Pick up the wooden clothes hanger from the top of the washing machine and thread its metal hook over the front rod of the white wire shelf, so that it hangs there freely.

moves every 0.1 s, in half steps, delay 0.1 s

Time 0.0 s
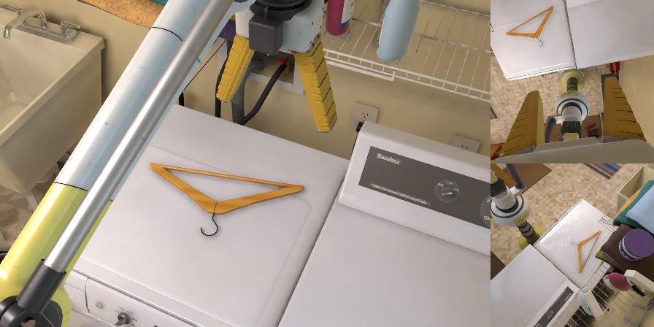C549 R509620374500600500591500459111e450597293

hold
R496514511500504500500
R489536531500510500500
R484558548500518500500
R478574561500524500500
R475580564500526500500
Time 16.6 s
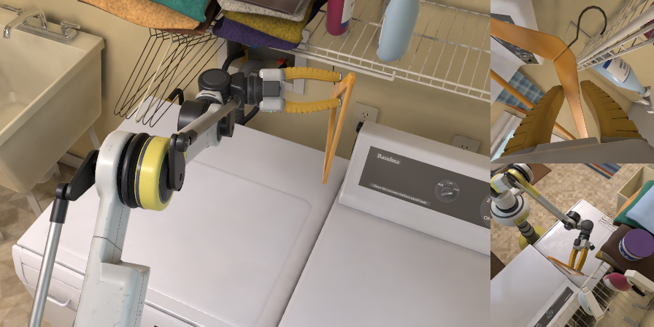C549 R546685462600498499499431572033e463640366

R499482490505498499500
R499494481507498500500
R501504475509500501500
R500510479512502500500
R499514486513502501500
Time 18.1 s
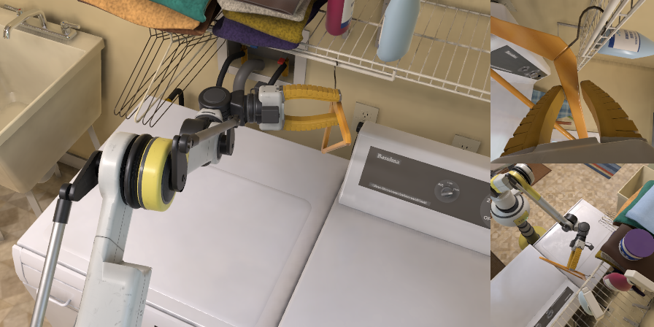C549 R546696457600496498497404528033e463644368

R497532510534504501500
R497532512535504499500
R495530516533506498500
R494530518534508497500
R494530518534506497500
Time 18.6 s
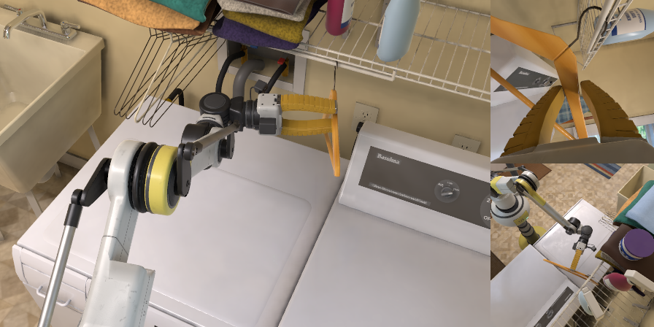C549 R545704460600497492496400496033e463655374

R496528519534506497500
R497526521536504498500
R499526525534502497500
R499524525533502496500
R501520522530502496500
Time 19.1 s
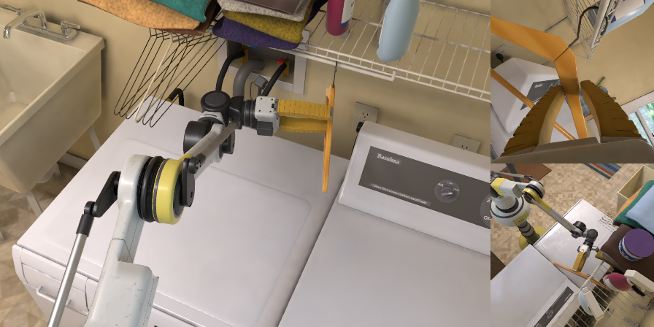C549 R544712466599497486492407465032e463669379

R501516519524500498500
R501512514517498498500
R502506508510498499500
hold
hold
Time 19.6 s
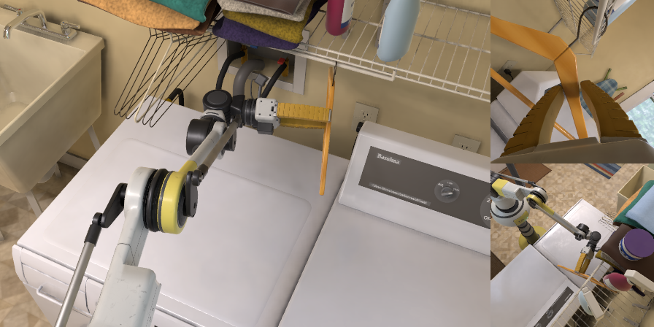C549 R545715469599497485490414450032e463675380

hold
R498498499500502500513
hold
R500500500
hold
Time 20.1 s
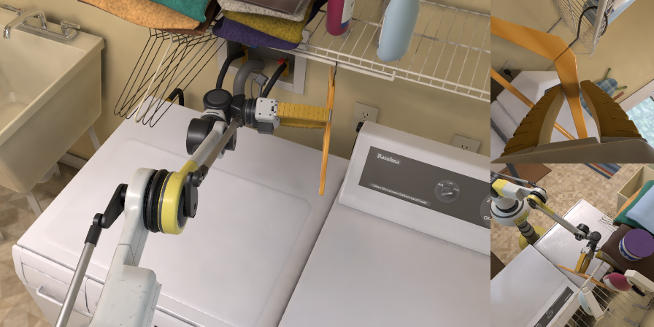C549 R545715469599497484490414450033e463676380

hold
hold
R487500502500500500517
R464500507
R443502499500498500500
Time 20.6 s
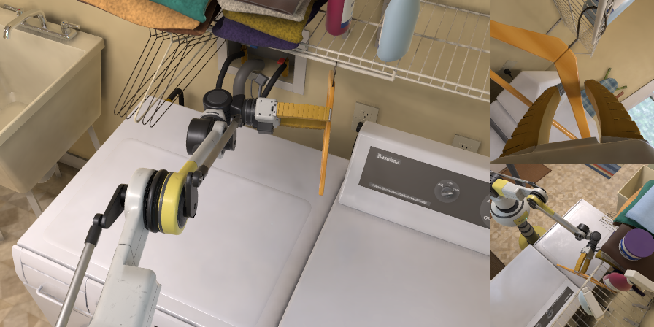C549 R543715470599497484490414450060e462676380

R435502481500494500500
R433502459500490500526
R432500438500486500500
R429500427500484500535
R429500422502484501500
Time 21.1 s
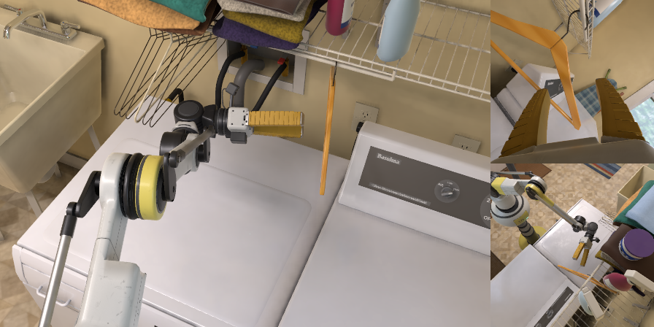C549 R525715460600497494494414449092e453656375

R438500432502488501500
R445502443500490500500
R464502463499494502500
R486500485
R499500497
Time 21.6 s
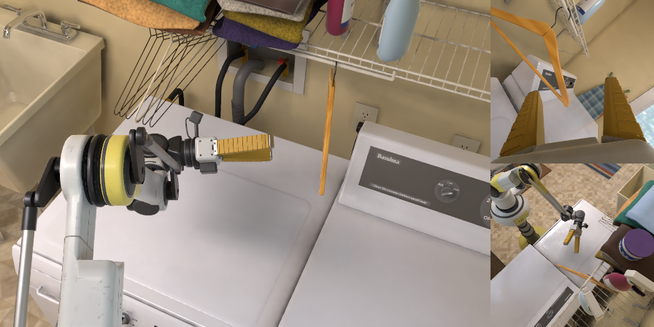C549 R511715446600497506501414449111e447645370

hold
hold
hold
hold
hold
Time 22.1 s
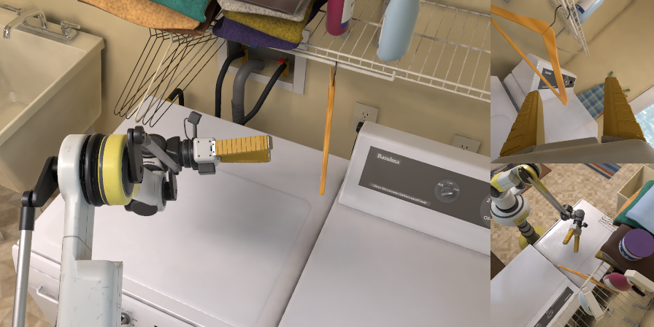C549 R511715446600498505500414449111e447645370

hold
hold
hold
hold
hold
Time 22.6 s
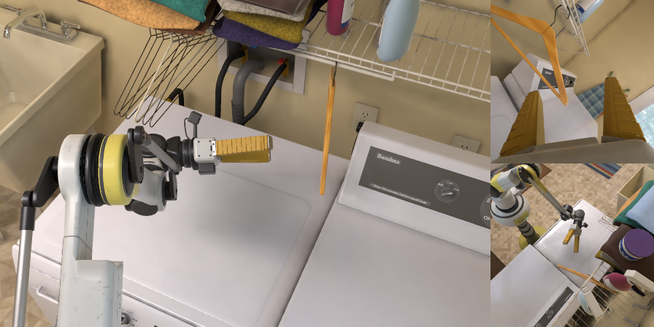C549 R511715446600497505500414449111e447645370

hold
hold
hold
hold
hold
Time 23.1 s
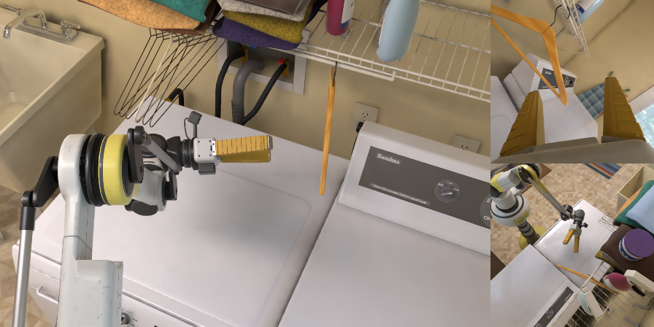C549 R511715446600497505500414449111e447645370

done
